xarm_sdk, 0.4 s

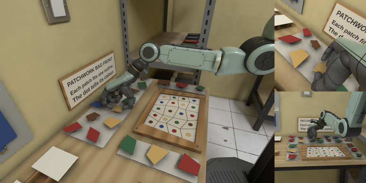R 700 -72 6, 5 21 -98, 99 -14 2, 24, tips 22 26 129, 22 86 130, 8 53 89, -13 48 80. Base. Camera 606 403 384, 2 -85 -53, -100 1 -4
arm.set_servo_cartesian([700.1, -71.6, 6.3, 178.6, -12.5, 82.2])
arm.set_gripper_position(179)
arm.move_thumb(22.1, 26.0, 128.9)
arm.move_index(22.3, 86.1, 130.2)
arm.move_middle(7.8, 52.6, 89.4)
arm.move_ring(-13.5, 48.4, 79.9)
base.move(0.0, 0.0, 0.0)

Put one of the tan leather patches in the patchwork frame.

arm.set_servo_cartesian([700.2, -71.6, 3.2, 178.5, -12.5, 82.2])
arm.set_gripper_position(124)
arm.move_thumb(22.1, 31.0, 128.9)
arm.move_index(22.3, 81.1, 130.2)
arm.move_middle(7.8, 52.6, 88.7)
arm.move_ring(-13.5, 48.4, 80.0)
